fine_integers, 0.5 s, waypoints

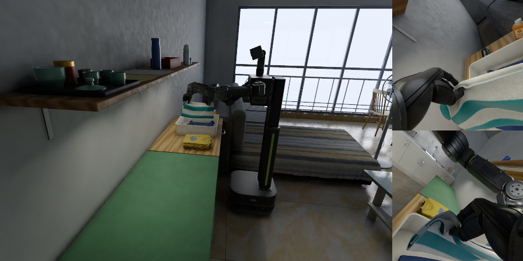R 463 86 1048, 10 36 -93, 23 90 37, 4, tips 13 27 105, 18 44 106, 3 43 108, -10 37 101, -23 39 92. L 654 85 1048, 13 -5 -99, -50 86 -10, 0, tips 17 -42 101, 17 -61 105, 2 -48 109, -11 -46 102, -24 -70 92. Base. Camera 279 1964 1500, 15 -93 -35, -99 -16 2
46294,8601,104843,3844,30084,5814,400,1268,2677,10487,1849,4357,10597,286,4318,10758,-982,3651,10138,-2273,3934,9197,65355,8535,104761,-7956,29224,-1184,0,1723,-4242,10134,1691,-6093,10492,192,-4767,10923,-1074,-4603,10186,-2354,-6984,9235,0,0,0

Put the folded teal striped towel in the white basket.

45911,6589,93755,3831,30304,5151,45,1948,7328,7478,1425,1559,8942,561,2513,9691,-939,3235,9929,-2263,3931,9196,64886,6019,93228,-7782,29459,-126,0,1935,-7401,7621,1742,-4641,10109,472,-2504,9639,-1071,-4549,10163,-2334,-6992,9231,-1,-4,1
